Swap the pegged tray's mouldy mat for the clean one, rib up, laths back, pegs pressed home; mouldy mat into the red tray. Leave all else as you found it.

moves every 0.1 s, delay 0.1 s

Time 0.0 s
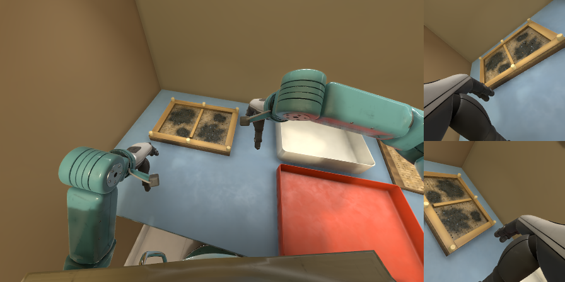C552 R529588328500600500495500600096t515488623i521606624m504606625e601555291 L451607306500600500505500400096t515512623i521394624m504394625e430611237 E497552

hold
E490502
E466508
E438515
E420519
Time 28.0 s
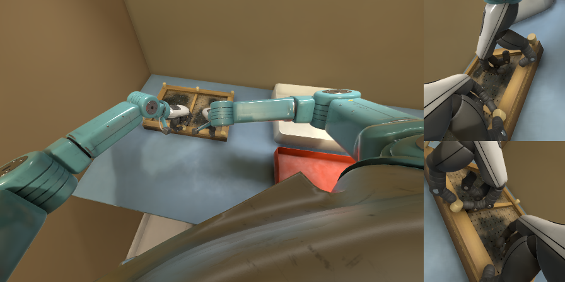C557 R495632349500600499475501597021t517521606i517572607m506543574e574572318 L468629348500600500435500424004t517467607i518442609m506455563e420566269 E474557

L502494500
L502496499
L502495499t504478486i505521485
Rt502500503
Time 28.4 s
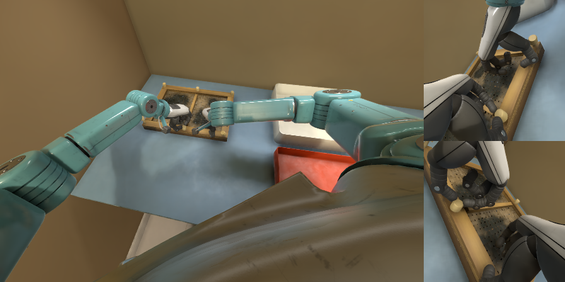C557 R495632349500600499475501597021t516521606i517572607m506543574e574572318 L468628348500600500435500424003t517467608i518442609m506455563e419566269 E474557

L501494499
hold
hold
hold
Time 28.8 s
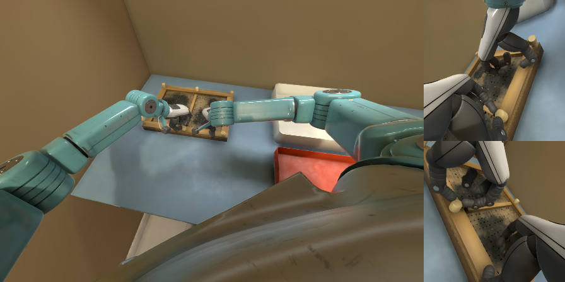C557 R495632349500600499474501597022t516521607i517572607m506543574e574571318 L468627348499600500435500424003t517467608i518443610m506455563e419566269 E474557

L501492502
L501490502
Rt503501502 L501490501
L500492500
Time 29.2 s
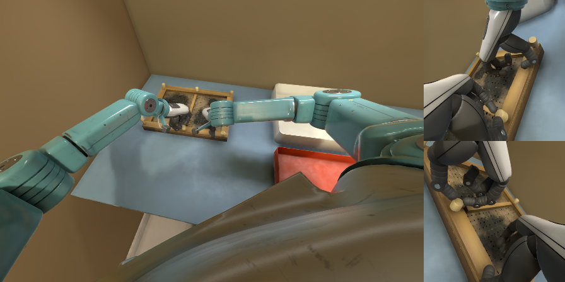C557 R495632349500600500475501597021t517521607i517572607m506543574e574572319 L468625348500600500435500424003t518467608i518442610m506455563e418565269 E474557

L500497499
Rt502501502 L501499499
L501499500
L502500501
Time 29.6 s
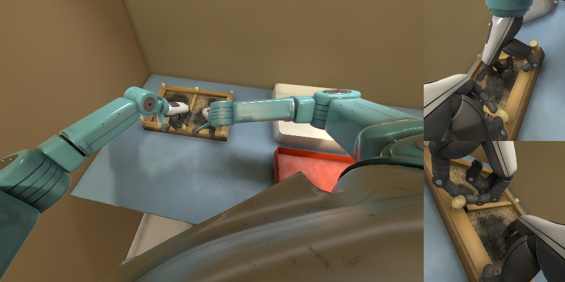C557 R495632349500600500475501597021t517522606i517572607m506543574e574572319 L468624348500600500435500424003t518467608i518442610m506455563e418565269 E474557

L500502501t503480487i505520485
Lt502483489i504517487m500500499
Lt501487492i503514490
Lt501490494i503512492
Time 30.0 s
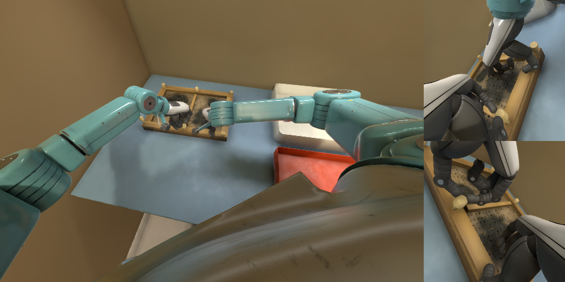C557 R495632349500600499475501597020t517522606i517572607m506543574e574572319 L469624348500600500435500424003t518467607i518443610m506455562e418565269 E474557

Rt501500502
Lt501489494
Rt501499502
Li497513491
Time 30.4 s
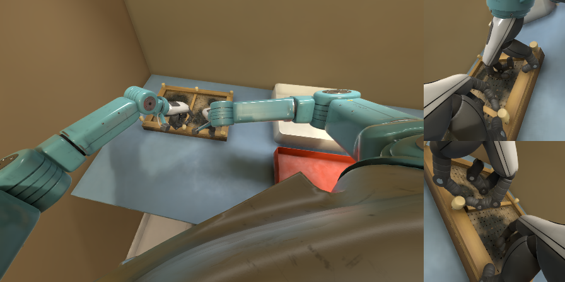C557 R495632349500600500475500597020t517523606i517572607m506543574e574572319 L468624348500600500435500424003t515467607i524443610m506455562e418565269 E474557

Lt505489494
L500501502
Lt501492497i501506497m500500501
Lt499502502i499499503m500501512
